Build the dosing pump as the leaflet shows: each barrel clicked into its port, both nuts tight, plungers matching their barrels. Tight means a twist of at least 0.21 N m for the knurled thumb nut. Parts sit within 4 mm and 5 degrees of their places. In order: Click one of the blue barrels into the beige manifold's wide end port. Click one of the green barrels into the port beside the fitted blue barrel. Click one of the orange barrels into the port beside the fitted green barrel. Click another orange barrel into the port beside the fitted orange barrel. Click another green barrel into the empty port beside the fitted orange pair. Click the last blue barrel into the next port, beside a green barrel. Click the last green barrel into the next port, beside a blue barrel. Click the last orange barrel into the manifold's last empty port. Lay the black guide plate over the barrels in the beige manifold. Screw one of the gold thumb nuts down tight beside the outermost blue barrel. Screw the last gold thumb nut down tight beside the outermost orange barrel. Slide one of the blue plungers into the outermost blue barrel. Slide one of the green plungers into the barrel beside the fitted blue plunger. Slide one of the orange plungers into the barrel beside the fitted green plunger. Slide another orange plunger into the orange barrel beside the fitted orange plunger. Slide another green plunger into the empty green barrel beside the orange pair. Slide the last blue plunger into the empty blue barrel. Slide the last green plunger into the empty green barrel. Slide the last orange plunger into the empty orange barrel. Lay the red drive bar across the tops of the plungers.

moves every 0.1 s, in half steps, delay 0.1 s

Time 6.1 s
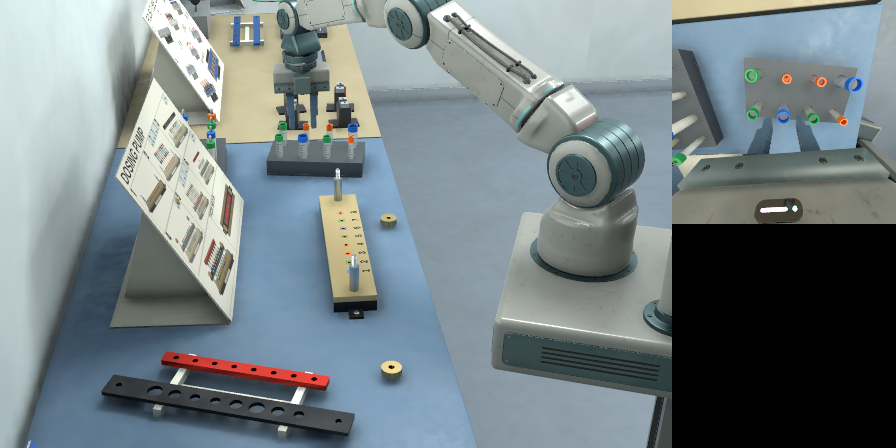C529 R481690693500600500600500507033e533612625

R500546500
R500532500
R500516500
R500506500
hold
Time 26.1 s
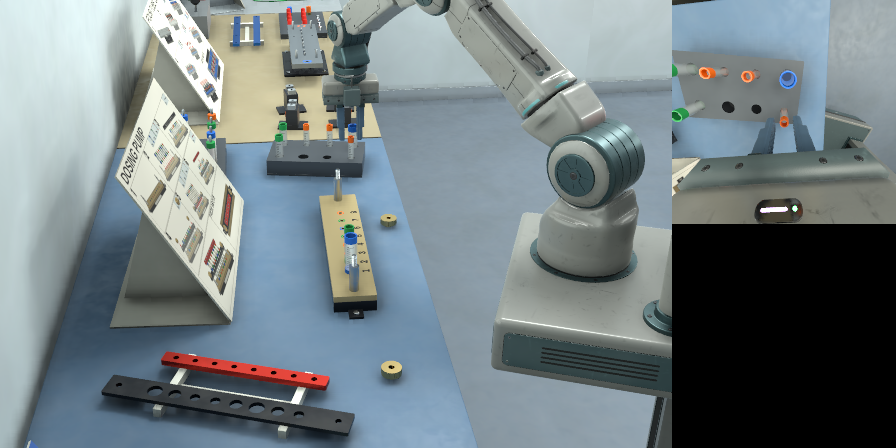C529 R505696690500600500600500507025e542597621

R500516500500498500500
R500506500
hold
hold
R500498500500500500475
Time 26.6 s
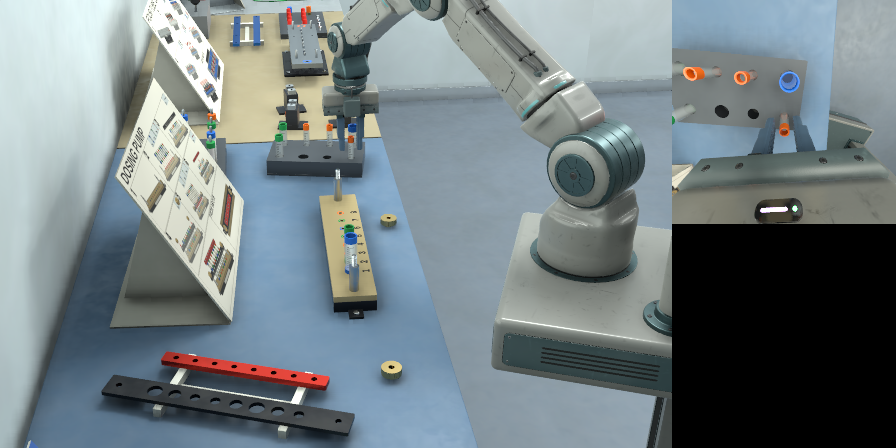C529 R505700690500600500600500508025e541599623

hold
hold
hold
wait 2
R500482500
R500458500
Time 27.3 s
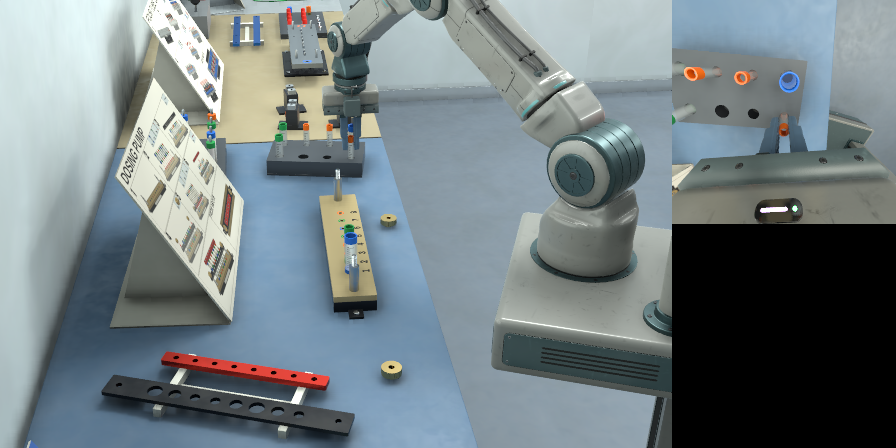C529 R505700690500600500600500508012e541599623

R500424497e509470478
R499404490
R498404469
R500422442
R499458414
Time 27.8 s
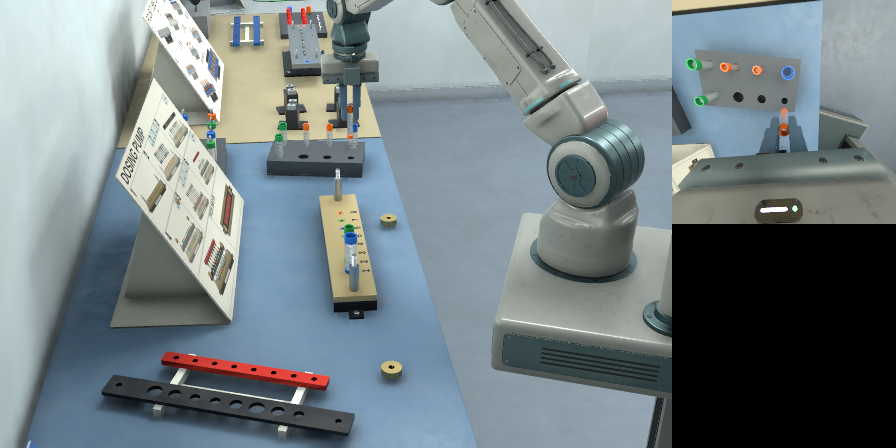C529 R505681687500600501600500508012e545589616

R496490394
R497506388
R498508387499502501500
R498506387e516462435
R498506387
